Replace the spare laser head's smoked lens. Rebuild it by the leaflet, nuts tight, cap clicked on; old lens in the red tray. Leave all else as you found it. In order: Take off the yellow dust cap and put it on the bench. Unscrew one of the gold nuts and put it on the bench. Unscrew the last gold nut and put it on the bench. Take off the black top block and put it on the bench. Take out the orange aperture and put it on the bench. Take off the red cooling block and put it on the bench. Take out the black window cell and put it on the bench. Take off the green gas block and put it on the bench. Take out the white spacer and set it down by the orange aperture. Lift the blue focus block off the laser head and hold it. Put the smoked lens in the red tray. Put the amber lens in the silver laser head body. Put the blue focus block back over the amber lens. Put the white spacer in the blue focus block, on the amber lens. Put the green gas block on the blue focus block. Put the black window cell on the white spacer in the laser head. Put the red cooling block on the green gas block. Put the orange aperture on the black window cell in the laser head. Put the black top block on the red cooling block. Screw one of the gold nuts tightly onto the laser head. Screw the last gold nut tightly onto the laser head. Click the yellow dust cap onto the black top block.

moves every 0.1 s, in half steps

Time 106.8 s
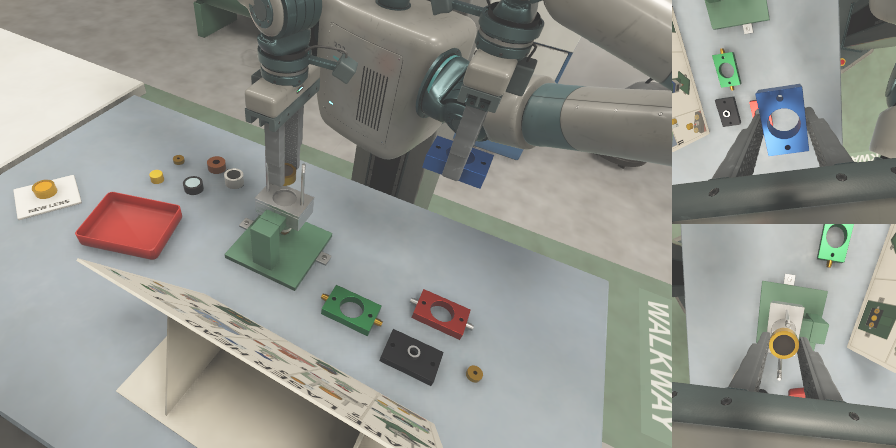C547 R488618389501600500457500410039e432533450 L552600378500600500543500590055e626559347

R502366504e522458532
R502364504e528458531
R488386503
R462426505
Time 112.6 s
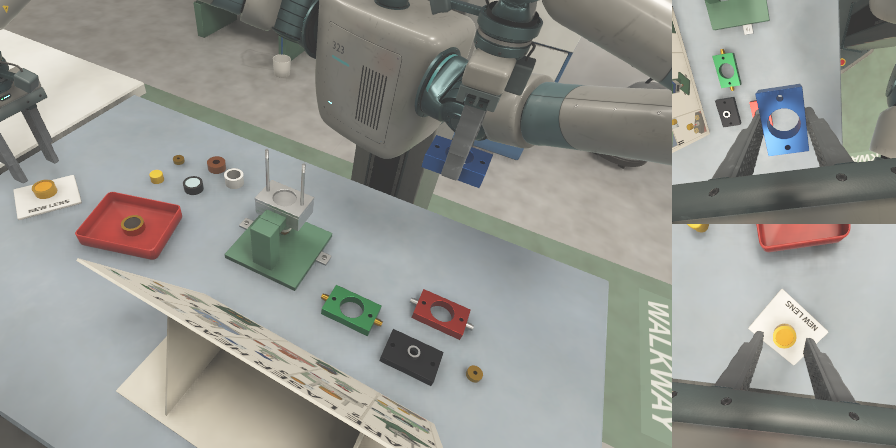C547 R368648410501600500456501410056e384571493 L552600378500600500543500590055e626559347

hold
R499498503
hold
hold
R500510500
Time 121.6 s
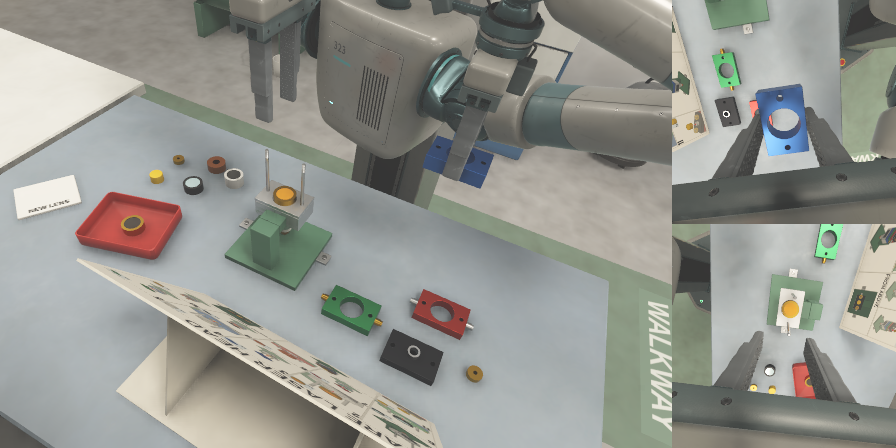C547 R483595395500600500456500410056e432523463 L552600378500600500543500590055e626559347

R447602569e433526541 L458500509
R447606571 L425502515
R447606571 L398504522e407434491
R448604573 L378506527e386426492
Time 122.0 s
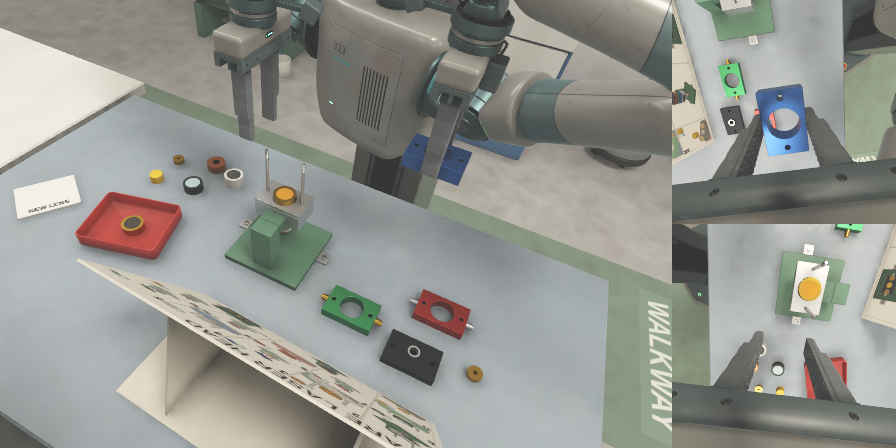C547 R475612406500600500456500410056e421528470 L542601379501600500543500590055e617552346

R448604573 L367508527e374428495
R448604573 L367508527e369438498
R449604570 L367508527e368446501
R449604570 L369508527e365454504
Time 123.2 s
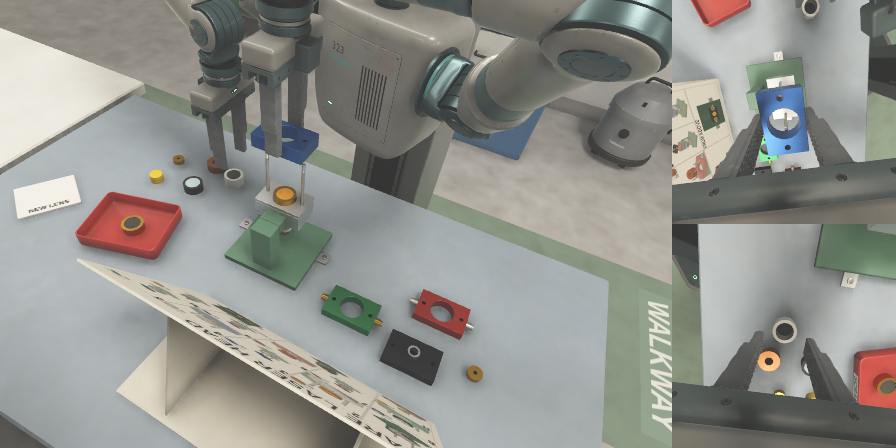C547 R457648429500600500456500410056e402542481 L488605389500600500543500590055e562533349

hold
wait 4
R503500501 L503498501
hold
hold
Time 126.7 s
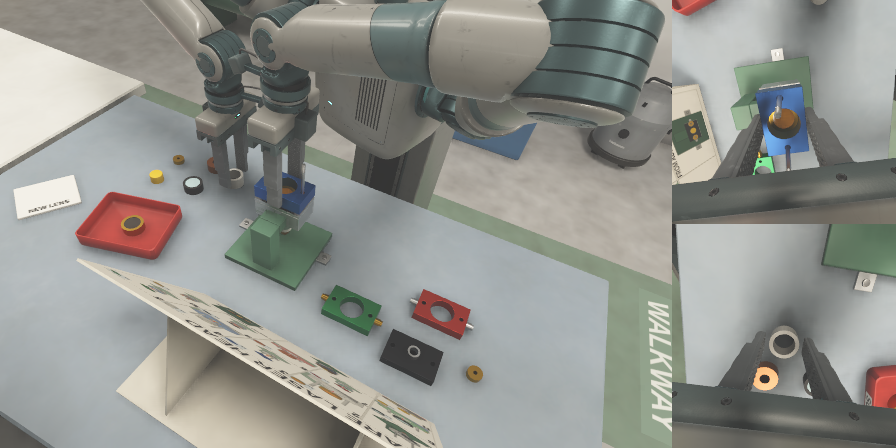C547 R458660429500600500457500410051e401548473 L488631389500600500543500590055e556542343

R501498502500500500460 L501496502
R501498502500500500490
R501500502500500500490
R501500502500500500490 L501502502
L501508502
hold
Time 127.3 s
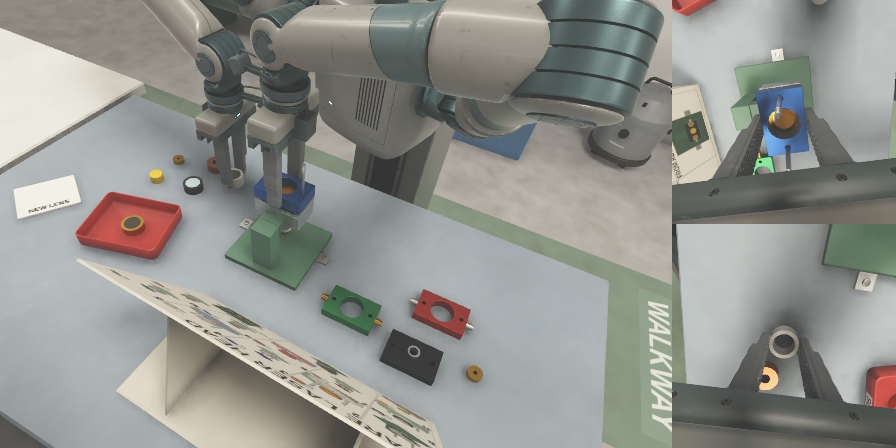C547 R458660429500600500457501410039e401549474 L488632389500600500543500590055e556542343

L500504500500500500516
L500500500
hold
hold
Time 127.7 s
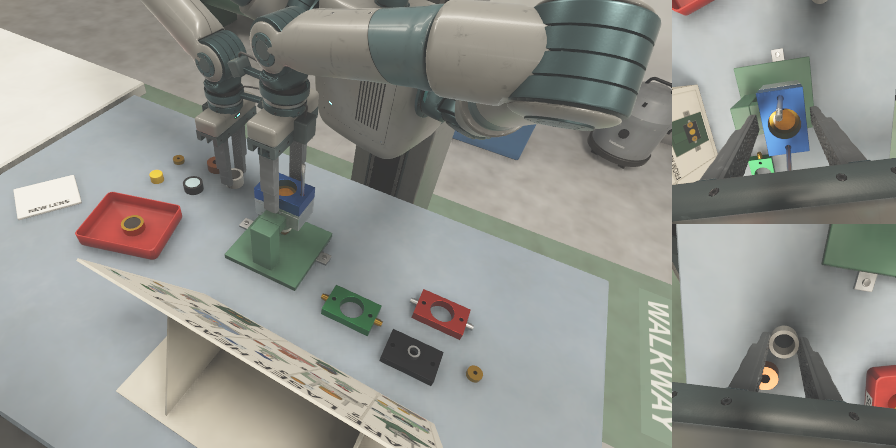C547 R458660429500600500457501410039e401549474 L488633389500600500543500590071e556543343

L501496502
L501478502
L501454502
L501418502
R503496501 L502388504e529460524
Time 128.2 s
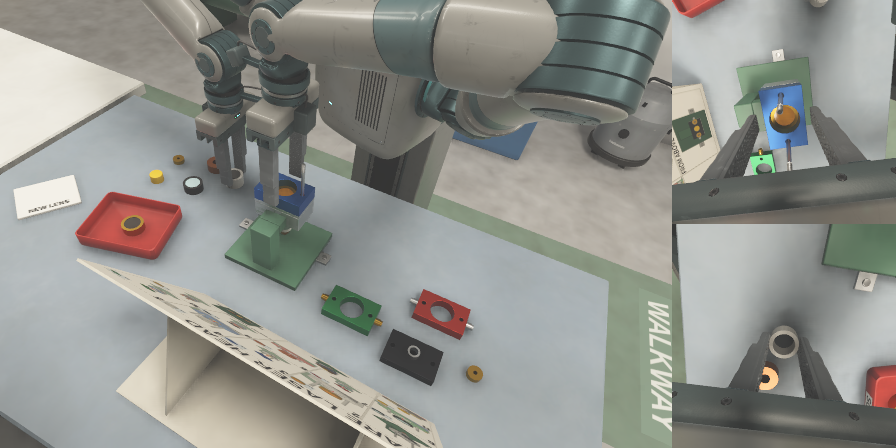C547 R458660429500600501457501410039e401549474 L488627389500600500543500590071e557541344

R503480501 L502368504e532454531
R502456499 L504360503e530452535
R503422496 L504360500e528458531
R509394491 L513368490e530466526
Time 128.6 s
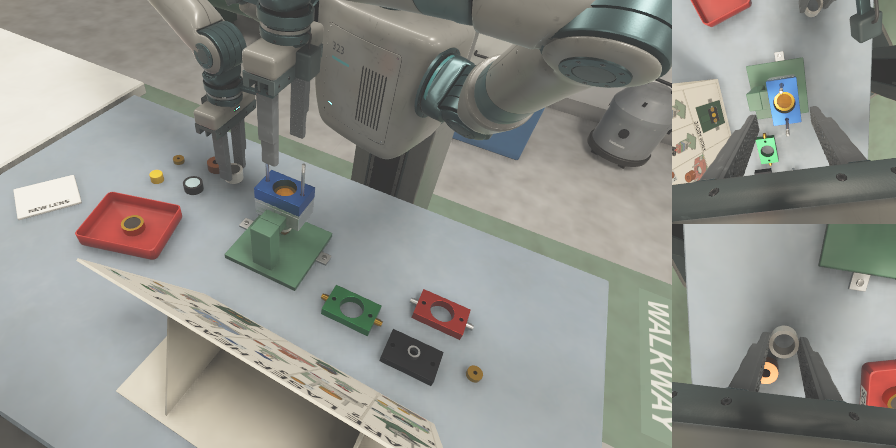C547 R458654428500600500457500410039e401545476 L488605389500600500543500590071e563533349

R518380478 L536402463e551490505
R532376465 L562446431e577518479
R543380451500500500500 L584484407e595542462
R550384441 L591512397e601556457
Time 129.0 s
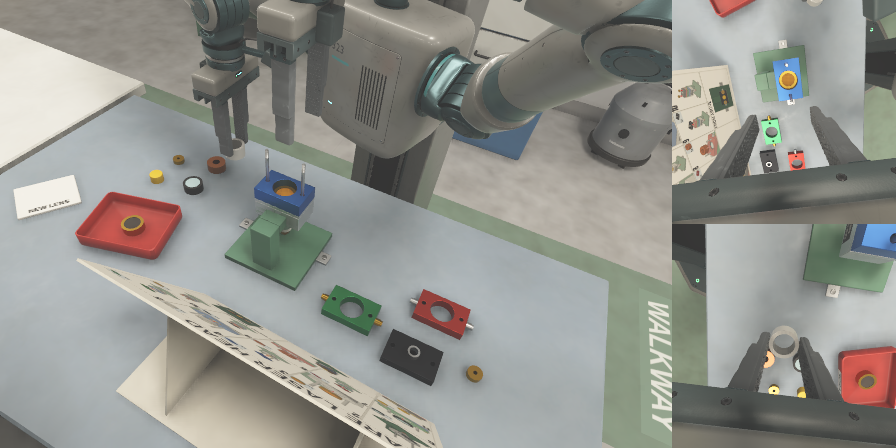C547 R461635424500600500457500410040e407536481 L496592380500600500543500590071e575533348

R552388438 L585542404e592564456
R551390439 L574570418e581570457
R550390441 L559596437e564574459
R550390441 L544614453e548574462
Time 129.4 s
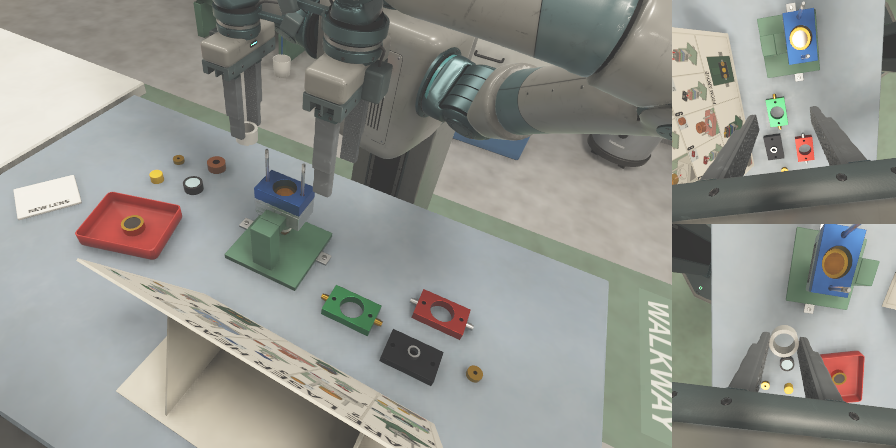C547 R470616413500600500457500410039e416528476 L509602365499600501543500590071e590544341

R550390441 L536626463e536574463
R549388439 L531630468e530572466
R547388440 L530630470e529574468
R549394439 L530630470e528574471
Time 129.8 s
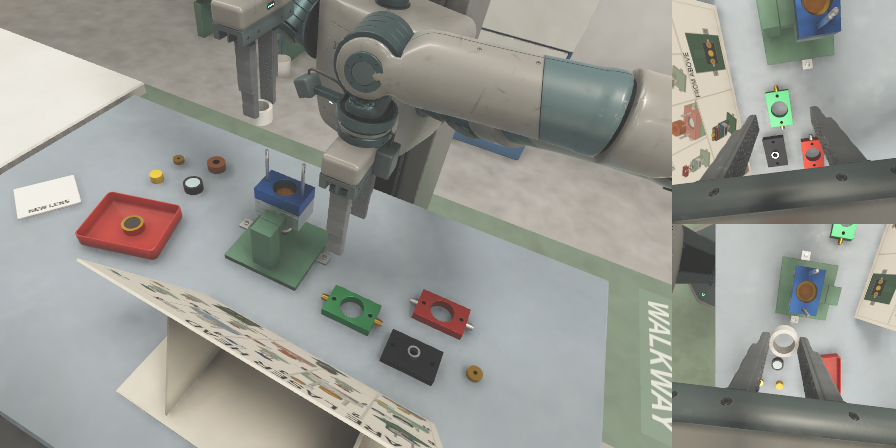C547 R478598403500600501457501410039e427523470 L514624358500600500543500590071e596557335

R551420439 L530630470e527576474
R552458438498502501500 L528626471e526574476
R543520446 L524608475e523562483
R530576461 L518580483
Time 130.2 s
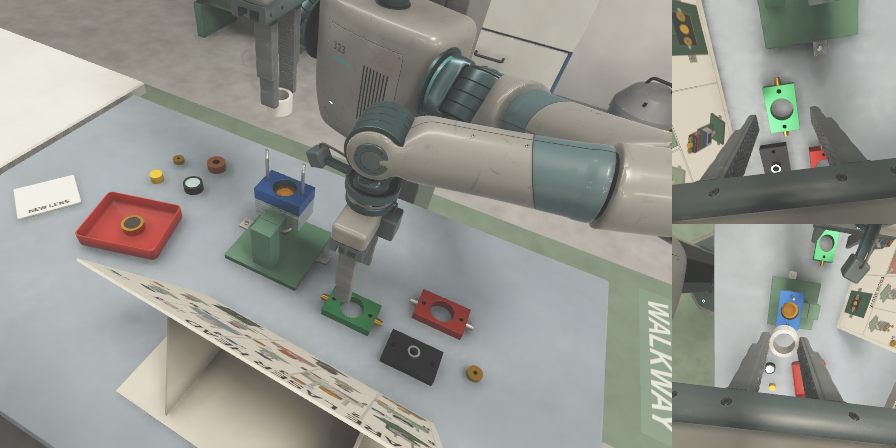C547 R486589392500600500457500410039e437521461 L519645353500600500543499590071e600569331

R517614479 L509546491
R507626492e484538457
R503608501e486532467
R502582504e490524474
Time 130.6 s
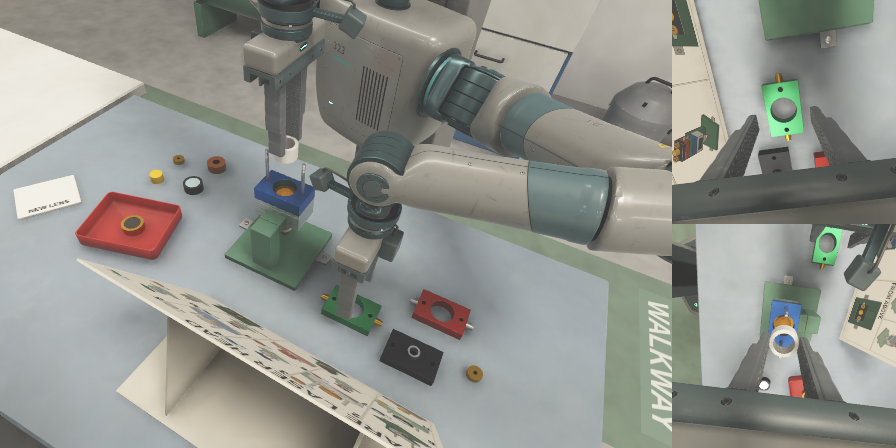C547 R488608389500600500456500410039e436526454 L520651352500600500543500590071e601572331

R502546504e494516483
hold
hold
hold
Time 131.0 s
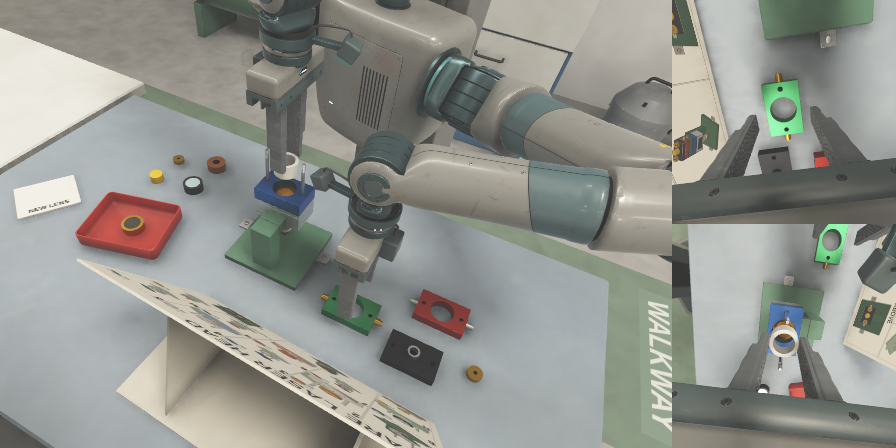C547 R489614389500600500456500410039e435528453 L520651352500600500543500590071e601572331

hold
hold
hold
R498498505
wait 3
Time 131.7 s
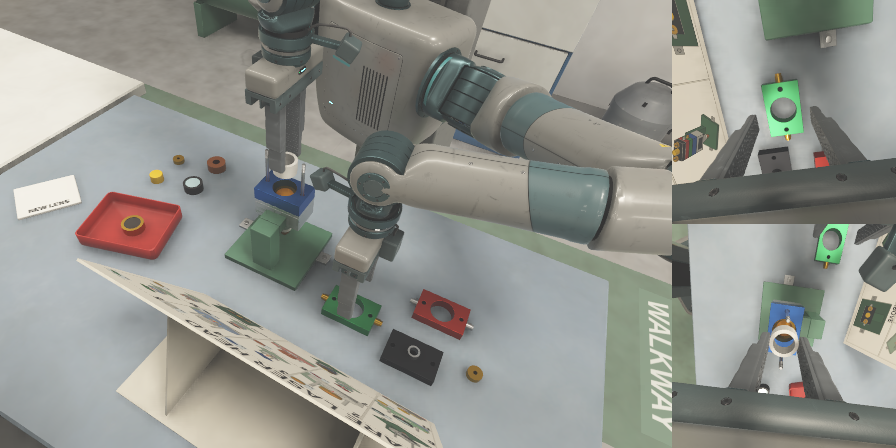C547 R488614389500600500456500410039e435528453 L520651352500600500543500590071e601572331

L499498503
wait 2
R499510503 L499508503
R499524503 L499522503
R499542503 L499546503
R499550503500498500500 L498560501
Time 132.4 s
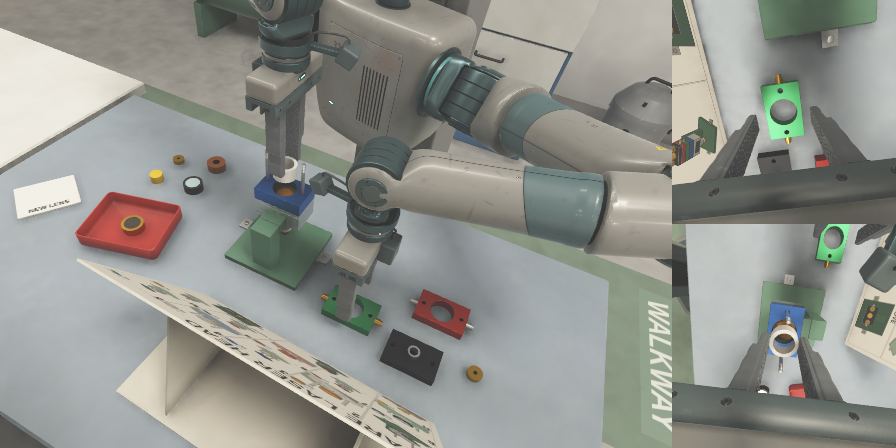C547 R488617389500600500456500410039e435529452 L520654352500600500543500590071e601573330

R498546505 L499558503
R498536505 L499546503
R500520504
L500510504
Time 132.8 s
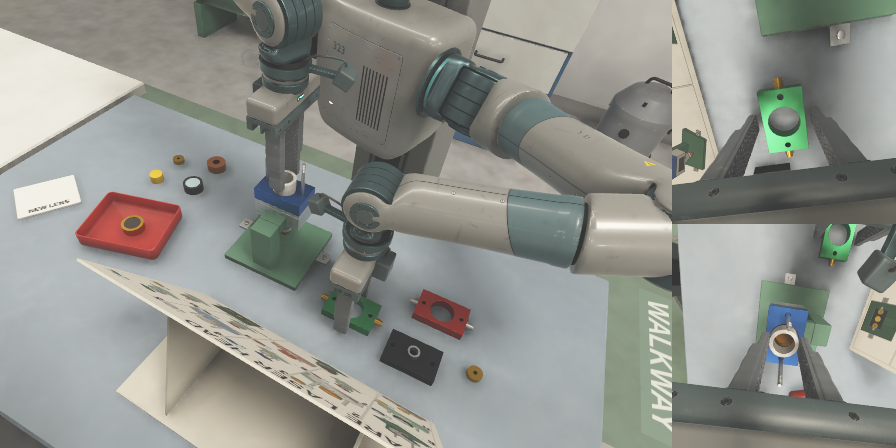C547 R488624389500600500457500410039e434531450 L520663352500600500543500590071e599578328

hold
hold
L501498502
hold
L501498502500500500460
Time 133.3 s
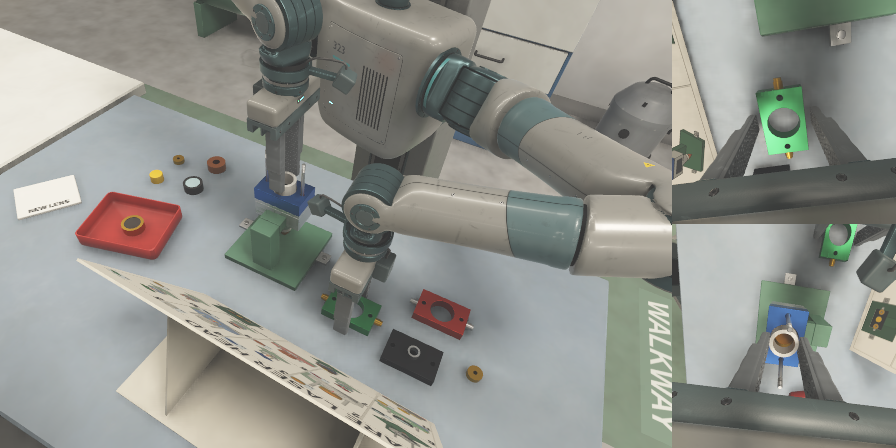C547 R488625389500600500457500410039e434531449 L520663352500600500543500590071e599578328

L499498503500500500460
L499498503500500500460
L499498503500500500490
R499502503 L499498503500500500490
R499506503 L501498502500500500490
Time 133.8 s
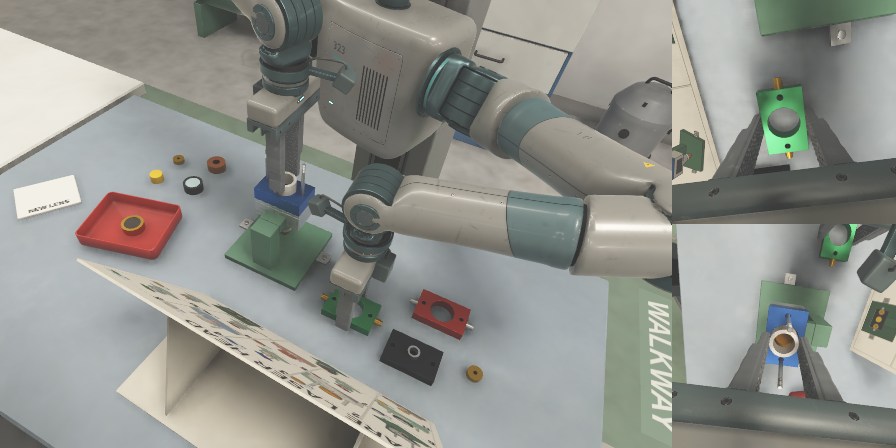C547 R488625389500600500457500410039e434531449 L520663352500600500543500590055e599578328

R499512503
R499514503
R499512503e504504494
hold
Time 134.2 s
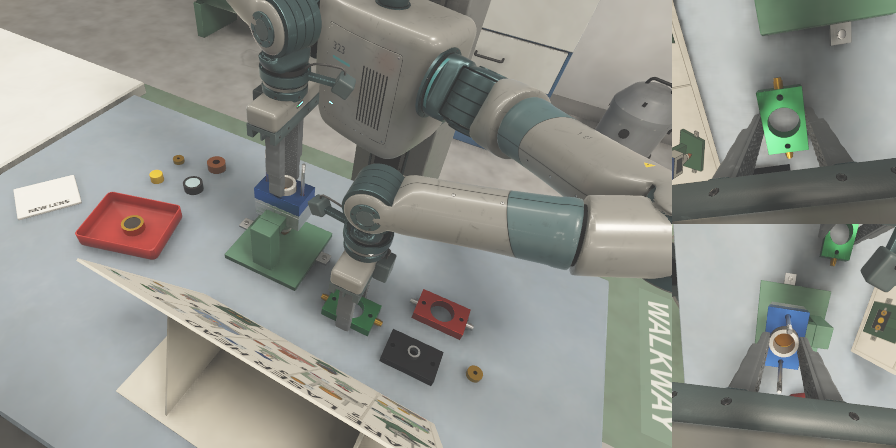C547 R488627389500600500457500410039e433532449 L520663352500600500543500590055e599578328

R499504503500500500517 L499498503
hold
hold
hold
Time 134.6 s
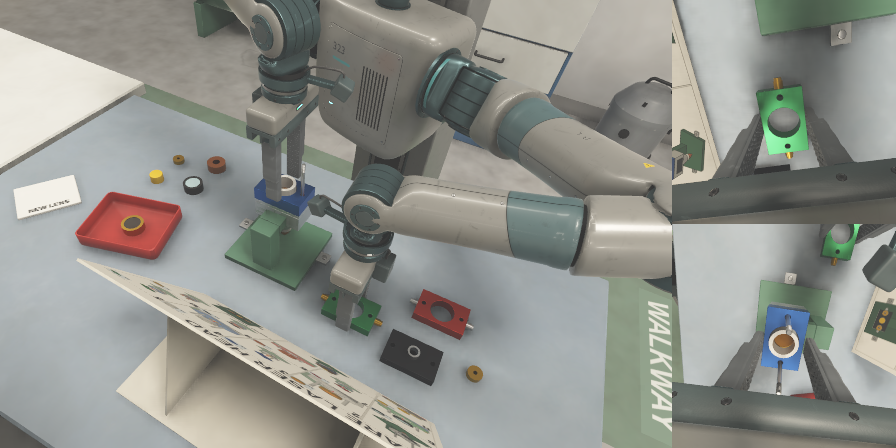C547 R488628389500600500457500410056e434532449 L520663352500600500543500590055e599578328

R502486504
R502468504
R501436502
R499402503
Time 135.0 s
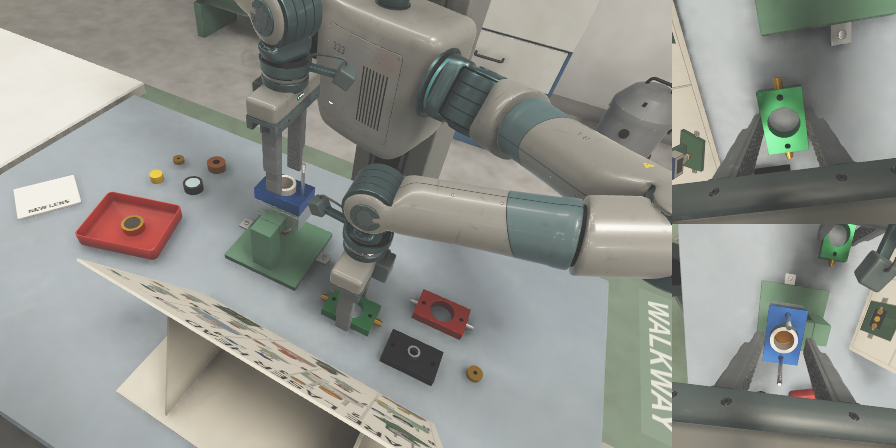C547 R488622389500600500457500410056e434531450 L520663352500600500543500590055e599578328

R499376503e514464533 L501486502e499490503
R499362503e519460535 L501466502e503480507
R492380511 L499430503
R474416521 L496396506
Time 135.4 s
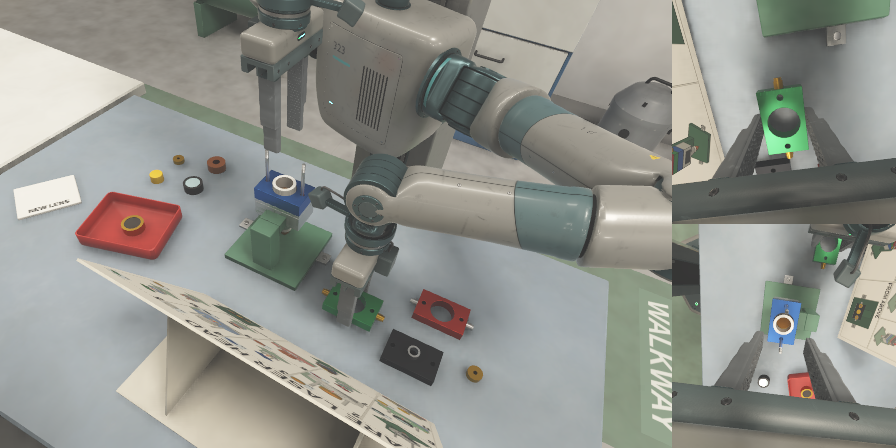C547 R488601389500600500457500410056e436525456 L520657352500600500543500590055e600575329

R451472536 L492370511
R429528547 L486358518e495432522
R417570554 L482354524e487426524
R415590558 L478354528e479424525
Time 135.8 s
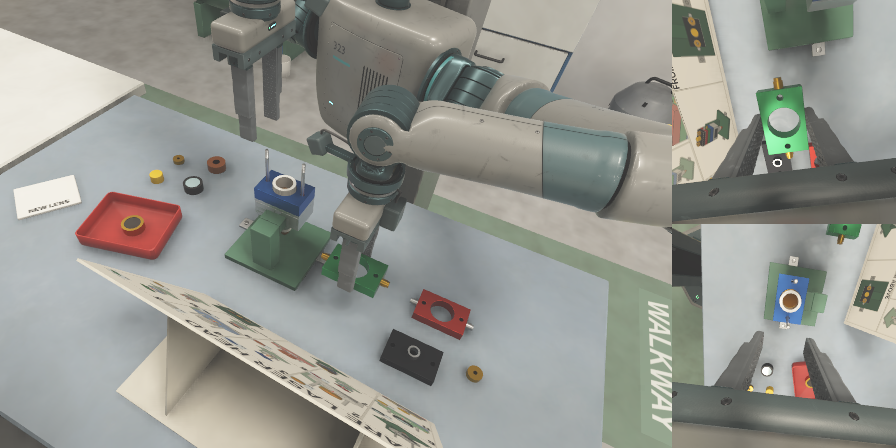C547 R476605396500600500457500410056e428526464 L518634354500600500543500590055e600565333

R415594560 L477356531e475426527
R415594560 L476360533e469426528
R415594560 L467374547e456426529
R414594561e430546549 L448398564e434424529
